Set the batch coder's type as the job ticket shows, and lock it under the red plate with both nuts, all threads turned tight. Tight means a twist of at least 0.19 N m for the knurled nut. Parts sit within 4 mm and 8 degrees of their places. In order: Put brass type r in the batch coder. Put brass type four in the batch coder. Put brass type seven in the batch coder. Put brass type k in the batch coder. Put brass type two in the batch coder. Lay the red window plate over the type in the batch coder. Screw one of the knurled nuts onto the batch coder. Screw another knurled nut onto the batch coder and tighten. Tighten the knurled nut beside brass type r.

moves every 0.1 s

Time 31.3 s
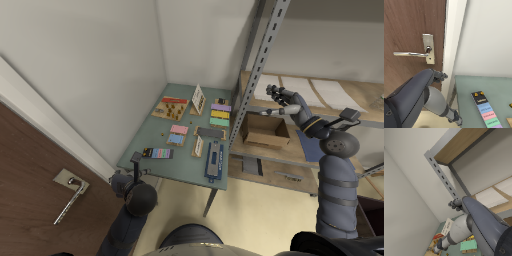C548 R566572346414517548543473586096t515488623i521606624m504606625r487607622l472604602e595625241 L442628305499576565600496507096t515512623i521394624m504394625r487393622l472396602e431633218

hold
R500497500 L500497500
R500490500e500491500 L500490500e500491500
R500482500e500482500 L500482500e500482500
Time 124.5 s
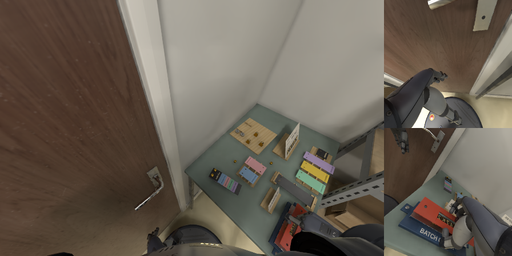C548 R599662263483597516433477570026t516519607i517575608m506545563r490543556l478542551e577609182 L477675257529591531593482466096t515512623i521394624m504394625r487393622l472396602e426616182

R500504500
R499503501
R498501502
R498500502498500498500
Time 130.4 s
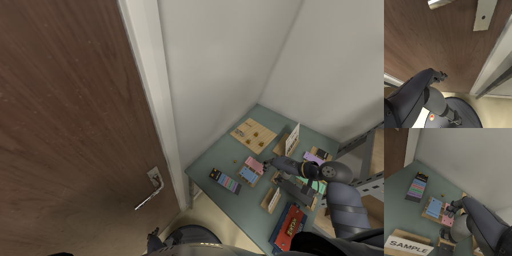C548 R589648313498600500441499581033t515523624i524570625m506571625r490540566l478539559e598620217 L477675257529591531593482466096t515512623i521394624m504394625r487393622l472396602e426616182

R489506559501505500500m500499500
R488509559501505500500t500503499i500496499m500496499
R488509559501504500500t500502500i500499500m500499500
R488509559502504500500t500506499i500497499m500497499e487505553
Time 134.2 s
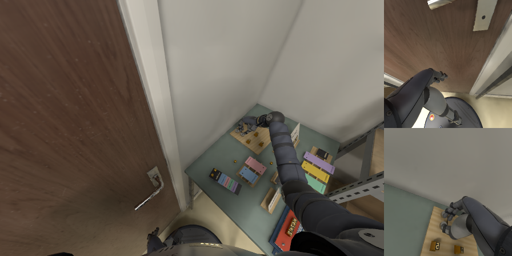C548 R579654377499600503454496589013t515533624i524561625m506562625r490540566l478539559e586617280 L477675257529591531592482466096t515512623i521394624m504394625r487393622l472396602e426616182

R521493441500495500500t500502499i500499500m500499500r500500501l501500500e522516449
R520494440499494501500t500506498i499497499m500497499r500500499l501500499
R519494441499494501500t501508498i499496499m500496499r500500497l500500497
R519494441499494500500t501510497i499495498m500495498r500500497l500500497
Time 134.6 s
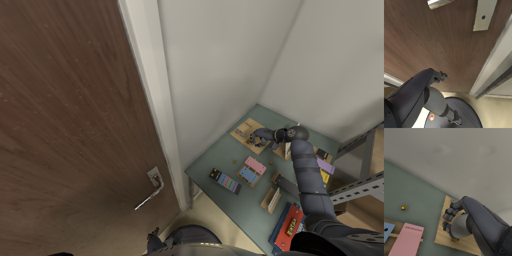C548 R588651351498600504447496584002t516541622i523557624m506558624r490540564l479539557e596622257 L477675257529591531593482466096t515512623i521394624m504394625r487393622l472396602e426616182

R520494441499494500500r500500497e517500449
R520493441499494500500t499490503i501504502m500503502r500500502l500500502e513497449
R520494441499495500500i501504502l500499502e510494448
R520494441499495500500r500501503l500500502e507491448
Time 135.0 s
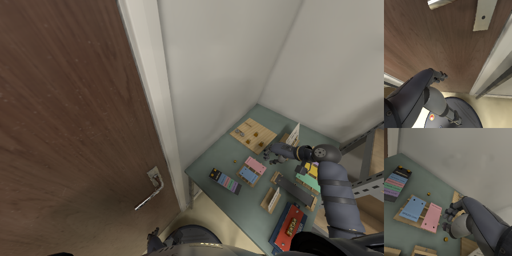C548 R596648325498600503440496580009t515535624i523559625m506559625r490540565l479539558e602621234 L477675257529591531593482466096t515512623i521394624m504394625r487393622l472396602e426616182

R520496440499494500500r500500502l500500502e503490449
R520498441499494501500e499489450
R520500441499494501500e495488452
R520502441499495500500e491487454
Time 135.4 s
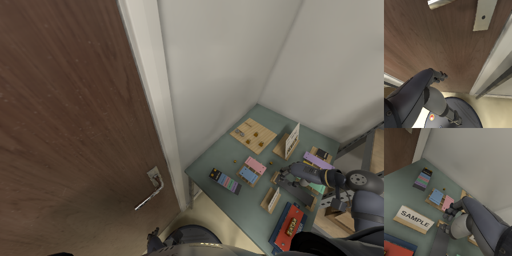C548 R605647300498600503433496574012t515533624i523560625m506560625r490540566l478539560e601616212 L477675257529591531593482466096t515512623i521394624m504394625r487393622l472396602e426616182

R519507444500495500500e488488458
R517513450500495500500e487489465
R513520462499496500500e488493476
R509524474499497500500
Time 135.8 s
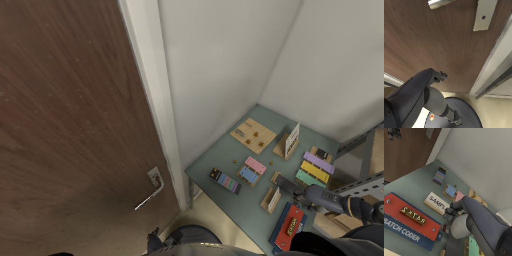C548 R611653280497600503428496570012t515533624i523560625m506560625r490540566l478539560e595612197 L477675258529591531593482466096t515512623i521394624m504394625r487393622l472396602e426616182

R506522486
R503517494
R500510498
R499503500
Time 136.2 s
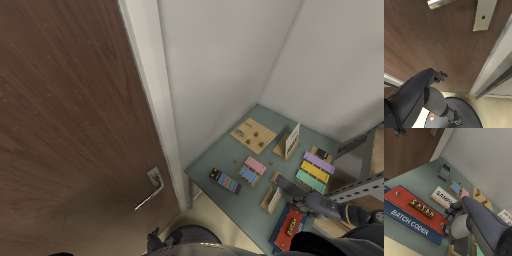C548 R612660277497600503428496569012t515533624i523560625m506560625r490540566l478539560e593612195 L477675257529591531593482466096t515512623i521394624m504394625r487393622l472396602e426616182

hold
hold
hold
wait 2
R499489504t500492500i500509500m500509500
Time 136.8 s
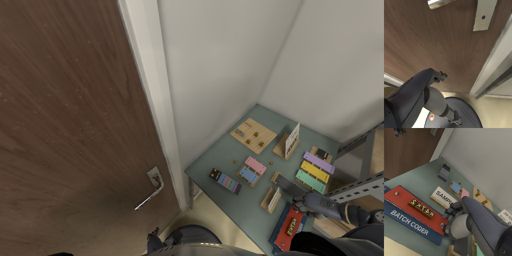C548 R612659278497600502428496569012t515533624i523560625m506560625r490540566l478539560e593612195 L477675257529591531593482466096t515512623i521394624m504394625r487393622l472396602e426616182

R496479511500501500500
R492473524500503500500
R488472537500504500500
R484481549500505500500
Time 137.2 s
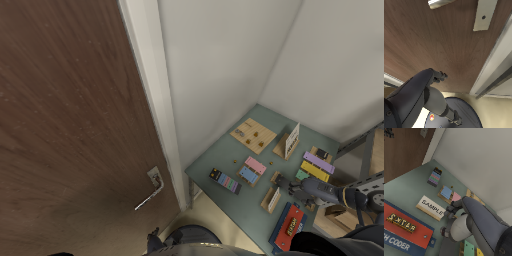C548 R608648290498600503431497572028t515525624i523569625m506569625r490540566l478539560e598613201 L477675257529591531593482466096t515512623i521394624m504394625r487393622l472396602e426616182

R481493557500506500500t500499500
R480499560500506500500e508515547
R480501560500506500500
R479503560501506500500
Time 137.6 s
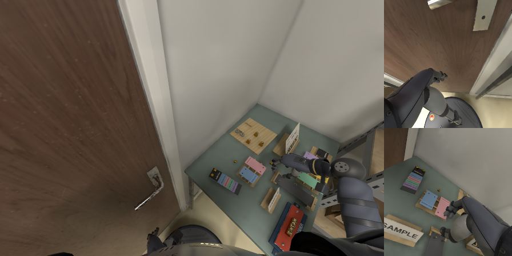C548 R599647316498600502438497578029t515525624i523569625m506569625r490540566l478539560e603618221 L477675257529591531593482466096t515512623i521394624m504394625r487393622l472396602e426616182

R479506559501506500500
R480508559501506500500e491510552
R480509559501506500500e486509553
R479510560501506500500e484505552
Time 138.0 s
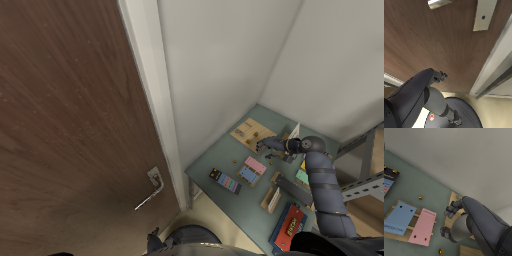C548 R591651342498600502445497584029t515525624i523569625m506569625r490540566l478539560e600622244 L477675257529591531593482466096t515512623i521394624m504394625r487393622l472396602e426616182

R480510560501506500500e481502552
R479510559501506500500e478499552
R479510558501505500500e476495551
R480510557501505500500e475491549
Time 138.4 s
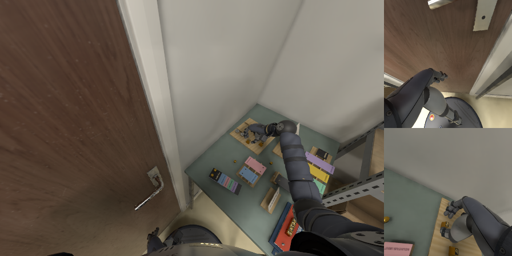C548 R582655368498600503452497588029t515525624i523569625m506569625r490540566l478539560e592621267 L477675257529591531593482466096t515512623i521394624m504394625r487393622l472396602e426616182

R481509554501505500500e476488547
R483508545501505500500
R486506536501504500500
R489505526500502500500
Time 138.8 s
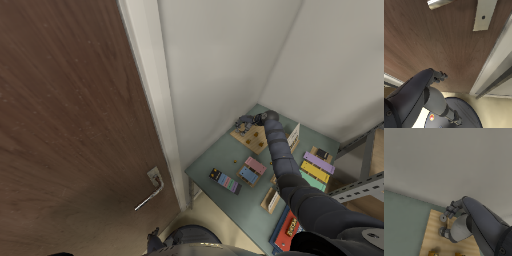C548 R576658387498600503458497591029t515525624i523569625m506569625r490540566l478539560e583615285 L477675257529591531593482466096t515512623i521394624m504394625r487393622l472396602e426616182

R493504518500501500500
R496502509
R498501502
hold
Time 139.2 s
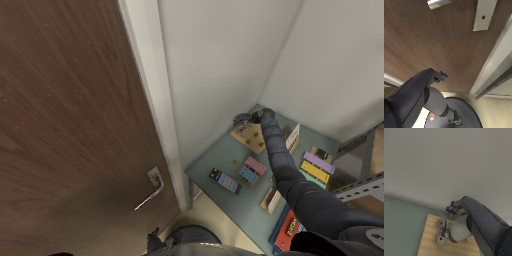C548 R574659390498600503459497591029t515525624i523569625m506569625r490540566l478539560e580612290 L477675257529591531593482466096t515512623i521394624m504394625r487393622l472396602e426616182

hold
hold
hold
R499507502500498500500
R499514504500495500500
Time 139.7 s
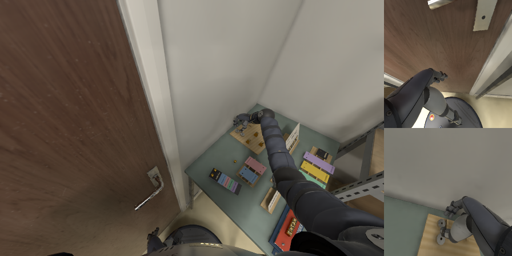C548 R574660391498600503458497591029t515525624i523569625m506569625r490540566l478539560e580612290 L477675257529591531593482466096t515512623i521394624m504394625r487393622l472396602e426616182

R499516503
R500514501
R500511499
R500508499
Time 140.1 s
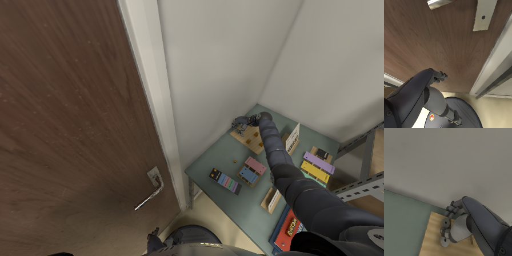C548 R574666391498600503455497589029t515525624i523569625m506569625r490540566l478539560e579611292 L477675257529591531593482466096t515512623i521394624m504394625r487393622l472396602e426616182

R500505500
R501503501
hold
hold
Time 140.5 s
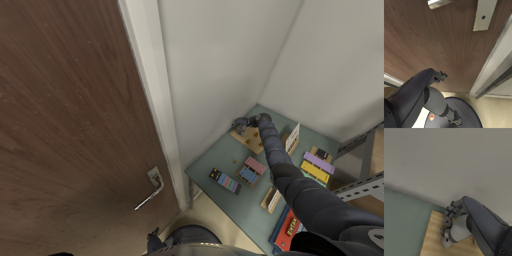C548 R574668392498600503455497589029t515525624i523569625m506569625r490540566l478539560e579610292 L477675257529591531593482466096t515512623i521394624m504394625r487393622l472396602e426616182

hold
Rt500505500i500496500m500495500
hold
Ri500495500m500495500
Ri500495500
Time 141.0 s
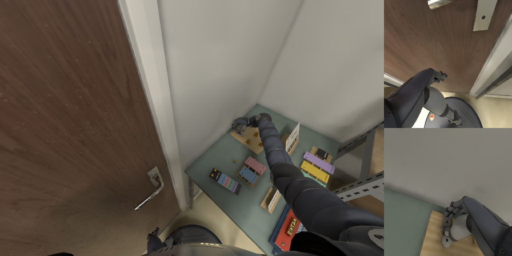C548 R574668392498600503455497589022t515528624i524565625m506565626r490540566l478539560e579610292 L477675257529591531593482466096t515512623i521394624m504394625r487393622l472396602e426616182

Rt500499500i500495500m500500499
Rt500505499i500499500m500497499
Rt501511497i499498499m500495498r500500497l501500498
hold
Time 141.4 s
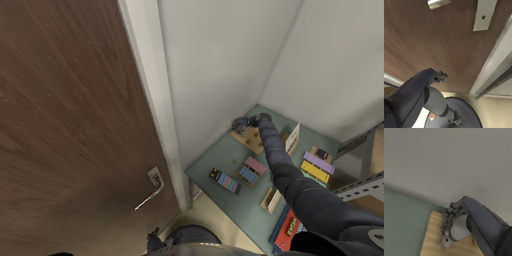C548 R574668392498600503455497589019t515529624i523562625m506565625r490540566l479539559e579610292 L477675257529591531593482466096t515512623i521394624m504394625r487393622l472396602e426616182

R500494500m500495498l501501497
R500483500500499500500i500496499m500493498r500500497l501500497
R503474492500498500500t500509498
R507471477500497500500r500500497l500500498
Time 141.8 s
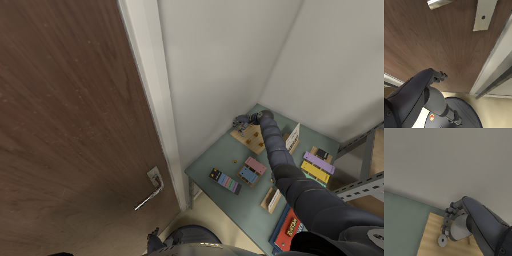C548 R575661390498600503454497589018t516530624i524562625m507565626r491540562l480539556e581611290 L477675257529591531593482466096t515512623i521394624m504394625r487393622l472396602e426616182

R513476462500497500500t500510498r500500497l500500498
R517484449500496500500t500512497l500500498
R519491442500495501500t500513496i499495498m499492497r500500497l500501498
R520493441499495501500t500514496r499501498l500501498e522513449
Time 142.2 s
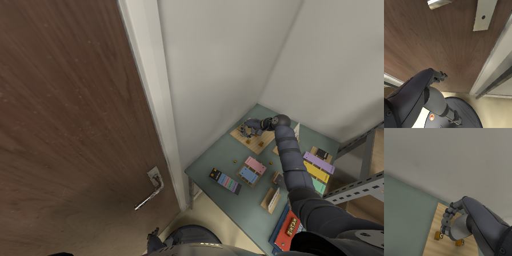C548 R581653370498600504449496586018t516530624i524562625m507564626r491540559l479540553e591619272 L477675257529591531593482466096t515512623i521394624m504394625r487393622l472396602e426616182

R520494442499495500500
R519494442499495500500r499501499l500501499
R519493441499495500500r500501499l500501499
R520493441499495501500e515499448
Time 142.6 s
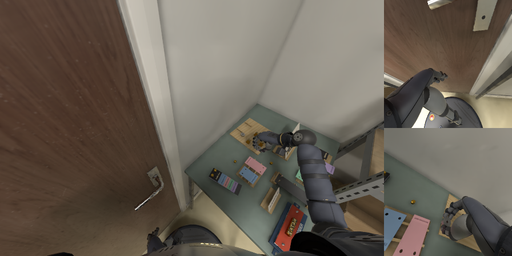C548 R590650344499600503443497582018t515530624i523562625m506564626r490541557l478541552e600621249 L477675257529591531592482466096t515512623i521394624m504394625r487393622l472396602e426616182

R520494441499495501500e511497448
R520494441499495500500r500502499l500501499e508493448
R520494441499495500500e504491448
R519497441499495501500
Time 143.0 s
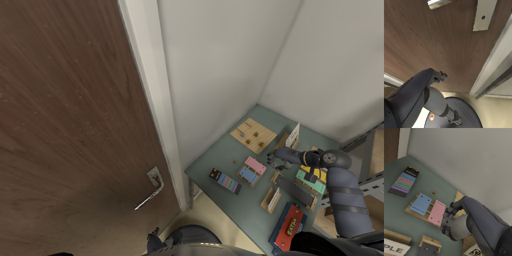C548 R598647319498600503437497577018t515530624i523562625m506564626r490543556l478542551e603619226 L477675257529591531593482466096t515512623i521394624m504394625r487393622l472396602e426616182

R520499441499495500500
R521500441500495500500
R520504443500496500500
R518510447499496500500e485490463
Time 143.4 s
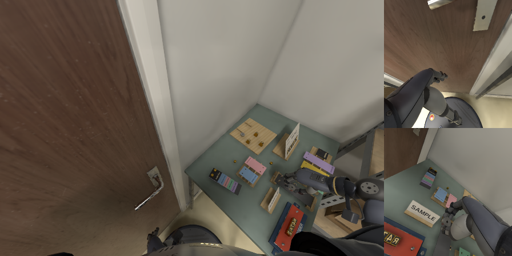C548 R607648293498600503431496573018t515530624i523562625m506564626r490543556l478542551e600614204 L477675257529591531593482466096t515512623i521394624m504394625r487393622l472396602e426616182

R515516456499496500500
R511523468499497500500
R507524480499498500500t499511497i500497499
R504520491t499509498i500498500m500493498
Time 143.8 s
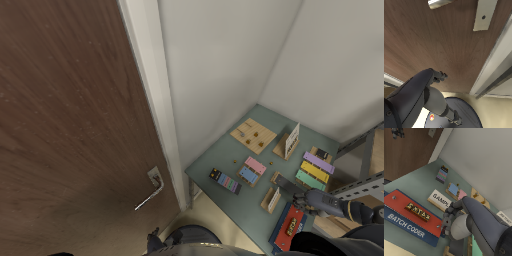C548 R612656278498600502428497569018t515530624i524562625m506564626r490543556l478542551e594612195 L477675257529591531593482466096t515512623i521394624m504394625r487393622l472396602e426616182

R501513497
R500506500
Rm500493497
hold
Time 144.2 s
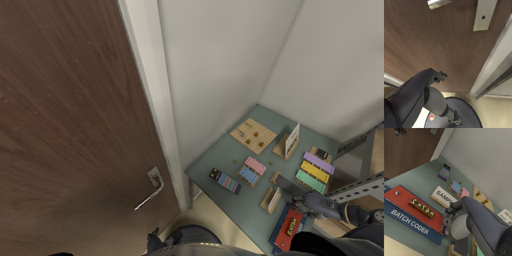C548 R612660277498600502428497569018t515530624i524562625m506565626r490543556l478542551e593612195 L477675257529591531593482466096t515512623i521394624m504394625r487393622l472396602e426616182

hold
hold
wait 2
R499500499
R499501499
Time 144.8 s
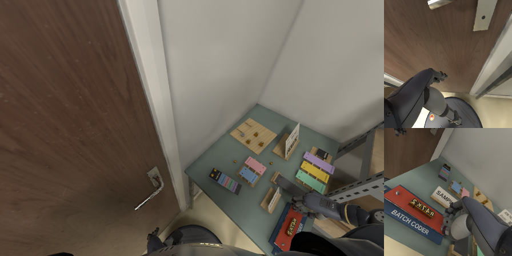C548 R612660277498600502428497569018t515530625i524562625m506564626r490543556l478542551e593612195 L477675257529591531593482466096t515512623i521394624m504394625r487393622l472396602e426616182

R500503499
R500503500
R500503500
R500503500
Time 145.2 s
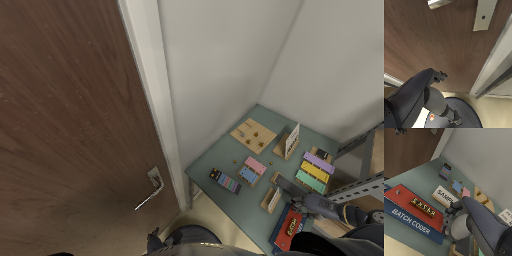C548 R612662277498600502428497569018t515530625i524562625m506564626r490543556l478542551e593612195 L477675257529591531593482466096t515512623i521394624m504394625r487393622l472396602e426616182

R500503500
R500502500500501500500
R500501500500506500500t501510497i499497499
R500501500500511500500
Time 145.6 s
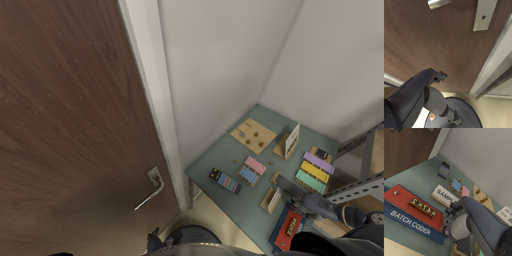C548 R612662277498600502431497572018t515530624i524562625m507564626r490543556l478542551e592613195 L477675257529591531593482466096t515512623i521394624m504394625r487393622l472396602e426616182

R500501500500513500500t501511497
R500501500500513500500t501512497m499492497
R500501500500508500500t501513496i499496499
Rt501514496m499491497
